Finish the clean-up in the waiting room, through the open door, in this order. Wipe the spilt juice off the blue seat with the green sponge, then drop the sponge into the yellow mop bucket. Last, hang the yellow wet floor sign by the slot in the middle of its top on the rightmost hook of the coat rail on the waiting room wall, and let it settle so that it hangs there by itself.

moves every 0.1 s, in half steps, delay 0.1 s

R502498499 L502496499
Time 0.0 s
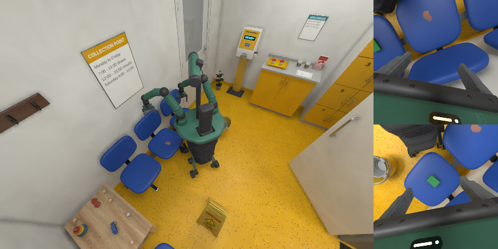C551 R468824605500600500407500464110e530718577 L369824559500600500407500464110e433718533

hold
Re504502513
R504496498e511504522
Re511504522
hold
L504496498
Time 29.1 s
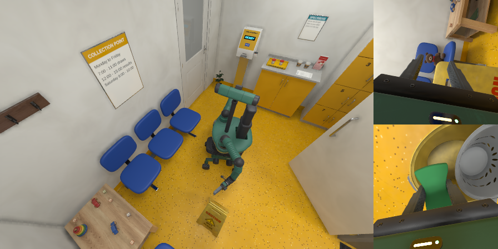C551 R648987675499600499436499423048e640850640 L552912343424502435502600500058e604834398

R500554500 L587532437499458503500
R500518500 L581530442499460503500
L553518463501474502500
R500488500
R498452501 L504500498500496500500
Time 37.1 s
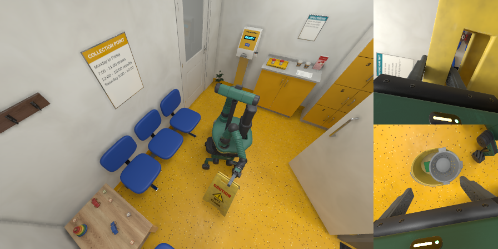C551 R637891647500600500436500423110e617770594 L567819343438509422505600507041e590766458

R499460503e501460502 L501450502e501460497
R500450500e499456498 L498450501e500456504
R501444502e496454493 L499444503e496454515
R499450503e498456496 L500440504e497456508
R499454503e500456500 L499444503e499458498
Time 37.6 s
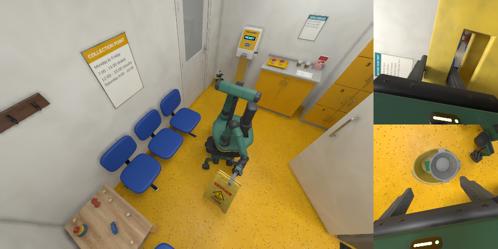C551 R637879648500600500436500423110e617758593 L567806343438509422505600508041e590755458

R500456500e501458502 L501454502e501458497
R501454502e501458502 L499456503e499456507
R499460503e502458504 L500452504e499456507
R500460504e501458502 L500446504e501458497
R501458502e501458502 L499454503e500458496
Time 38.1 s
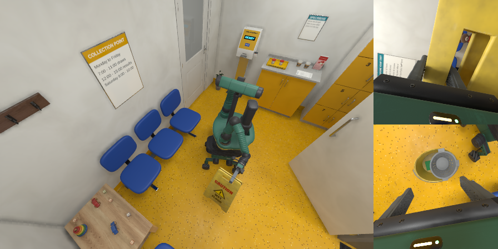C551 R637868648500600500436500423110e617747593 L567794343438506422505600504041e590744457

R500454500e500456500 L499458503e500456504
R498454501e498456501 L499450503e500454509
R499456503e499456503 L500444504498500501500e500456500
R502456504e501456502 L499448503e501456497
R501456502e503456501 L499458503e499456503
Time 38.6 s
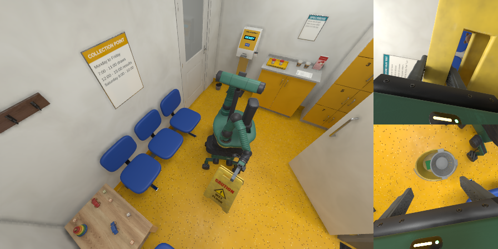C551 R637855648500600500436500423110e617735593 L567782343438505422504600504041e590733457

R501456502e500456500 L499452503508500498500e499454507
R499456503e500456500 L500444504498500501500e499456503
R499458503e501458502 L499448503e500458496
R501456502e501458502 L499456503e500458500
R500456500e500456500 L499456503e499454507
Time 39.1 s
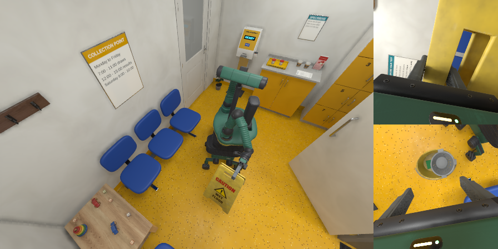C551 R637844647500600500436500423110e617724593 L567771343438507422504600506041e590721457

R499454503e500456500 L500446504e501454506
R500456504e501456502 L500446504e501456497
R499454503e500456500 L501452502e500456500
R500456500e501456502 L499456503508500498500e499456507
R499458503e501456502 L500450504e498456505
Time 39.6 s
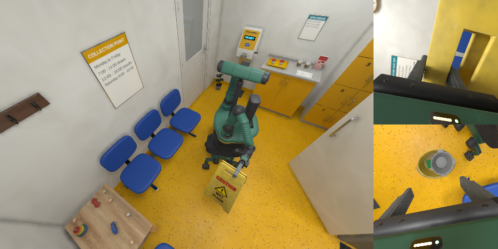C551 R637833647500600500436500423110e617712593 L567761343438508422504600507041e590709458

R500458504e501456502 L500446504e499456498
R499458503e501458502 L499454503e500458496
R501462502e503458505 L499464503e501456502
R501472502e504464507 L498466505e501462497
R499482503e503476505 L500472504e503476492
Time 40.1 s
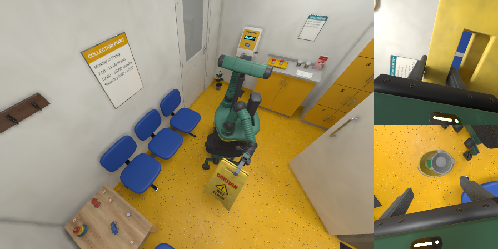C551 R637822648500600500436500423110e617701594 L567749343438507422505600506041e590698457

R499490503 L500488504
L499496503
hold
hold
hold
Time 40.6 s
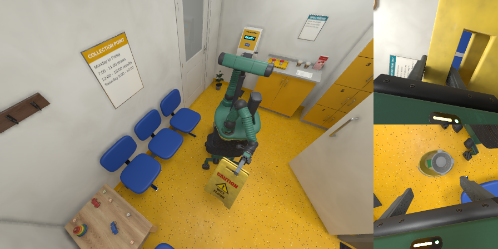C551 R637821648500600500436500423110e618700594 L567748343438505421504600503041e590697456

R500498500
hold
R499494503 L500482504
R499484503e500486500 L500480504e501488497
R499474503e502476504 L499476503e499474503
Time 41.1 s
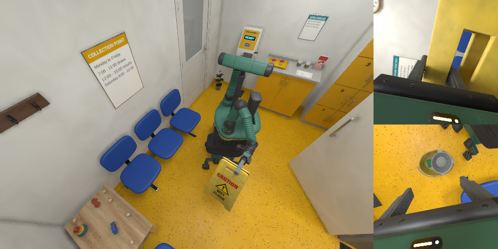C551 R637820647500600500436500423110e617699594 L567747343438506422504600504041e590696457

R502468504e502466504 L500462504e499464503
R502462504e501462502 L500450504e501462497
R499454503e499456498 L500446504e500458500
R498446501e497454495 L499446503e498454510
R499446503e497454495 L499442503e498454510
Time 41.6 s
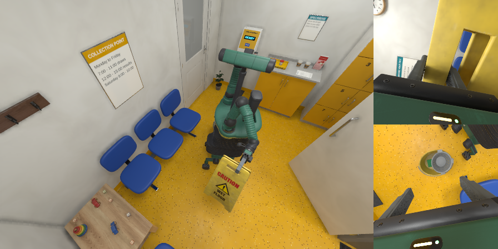C551 R637810647500600500436500423110e617689593 L567738343438508422505600506041e590686458

R500452504e499456498 L500442504e500456500
R500454504e500456500 L500448504e501458497
R501454502e500456500 L499454503e500456504
R501456502e501456502 L499454503e500454504
R499454503e500456500 L500444504e500456500
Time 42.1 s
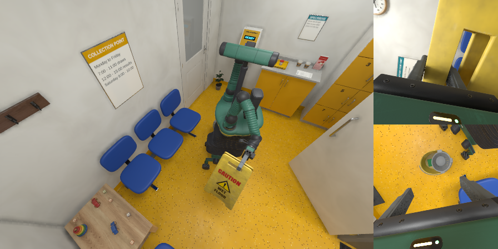C551 R637798647500600500436500423110e617677593 L567725343438510422505600508041e590674459

R499456503e500456500 L500448504e500458496
R501454502e500456500 L500454504e500456504
R501456502e501456502 L500454504e500454504
R500456504e501456502 L500444504e500456500
R500458504e501458502 L497450504e502458495
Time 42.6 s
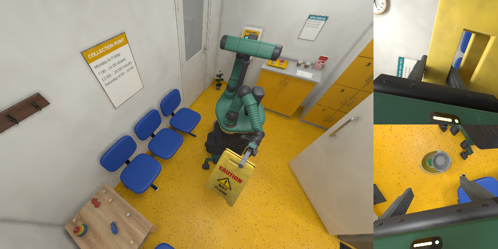C551 R637785648500600500436500423110e617665593 L567711343438506422504600504041e590663458

R499454503e500458500 L499454503508500498500e500456504
R499452503e499456498 L500450504e499454507
R500456504e501456502 L500446504500500500500e499456498
R500458504e501456502 L500448504e502458490
R499456503e501456502 L500454504e501456497
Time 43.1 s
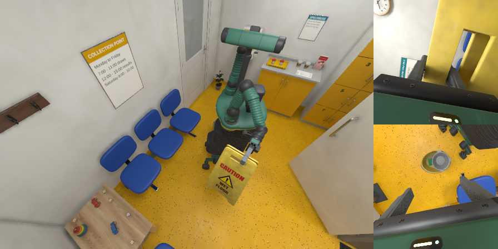C551 R637774648500600500436500423110e617654593 L567700343438505422504600504041e590651457

R500452500e499454498 L498452505e499454507
R499454503e500456500 L498446505500500500500e501456502
R500456504e500456500 L500444504e502458495
R500456504e501458502 L499452503e501458497
R501456502e501458502 L497458504e499456507
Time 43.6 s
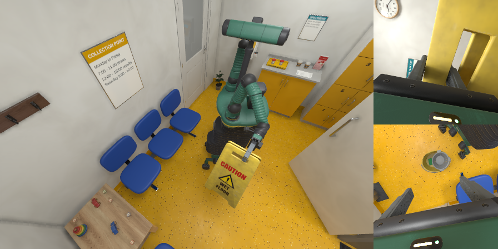C551 R637763648500600500436500423110e617642593 L567689343438505422504600503041e590639457

R499456503e500458500 L500450504e500456504
R500458504e500458500 L501446506e501458497
R499458503e501458502 L500454504e501458497
R499464503e503458505 L498464505e501456502
R499472503e504464509 L500466504e501462497
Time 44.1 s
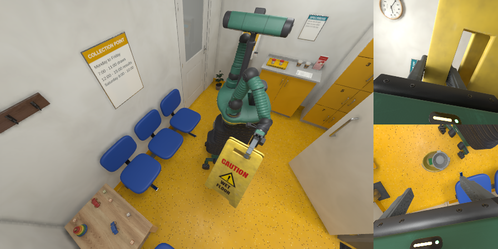C551 R637751647500600500436500423110e617631593 L567679343438509422505600508041e590628458

R500482504e503476505 L500472504e500476491
L500486504e501490497
Le499498507
R499496503
hold
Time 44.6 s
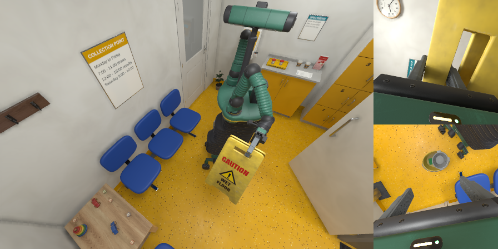C551 R637749647500600500436500423110e618628594 L567676343438508422505600507041e590624457

hold
hold
L500494504
B500503497
B500508492
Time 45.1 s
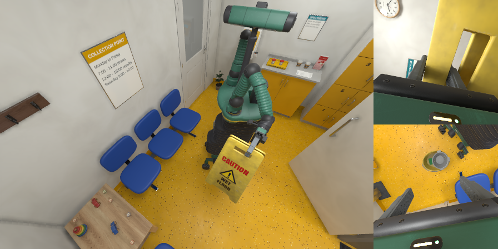C551 R637749647500600500436500423110e618628594 L567675343438507422505600505041e590625456

R500498500 B499514487
B499519483
B499524479
B499529474
B499533469
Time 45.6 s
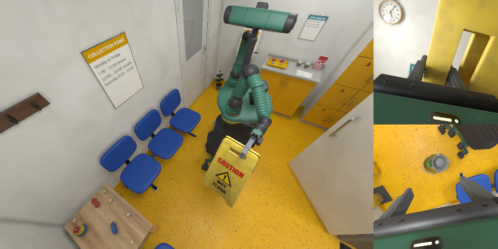C551 R645749635500600500430500428110e621627581 L553675337432506427505600503041e584625446

L495500494508500498500 B500538465
B500542461
B499546457
L496500500 B499549454
B500553451
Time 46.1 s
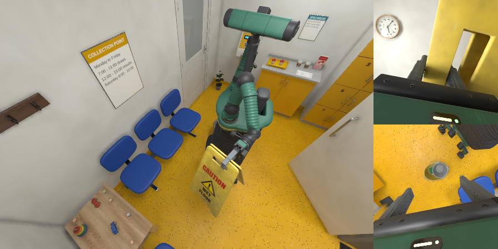C551 R657749604499600500420500440110e626628556 L520676324422509438507600506041e568625429

L499492498501500502500 B500557447
B500561444
B500563441
L492504497 B500566439
L494496501498500501500 B500568437
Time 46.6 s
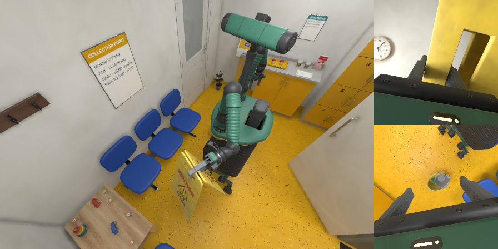C551 R667749559499600500409500459110e625627519 L473676315410510457508599506041e542624408

B501570435
L495500503 B501571434
B501573433
B501573432
B501574431
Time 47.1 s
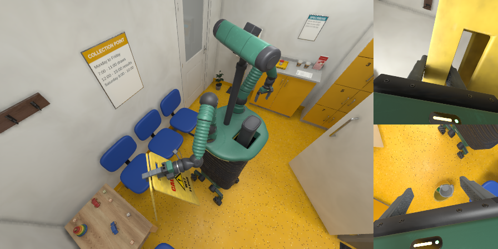C551 R665749506499600500401499483110e615628478 L415675318402507480506600501041e505625391

B501574431
B501574432
L498494505500500500500 B501573432
B501572433
B500571434
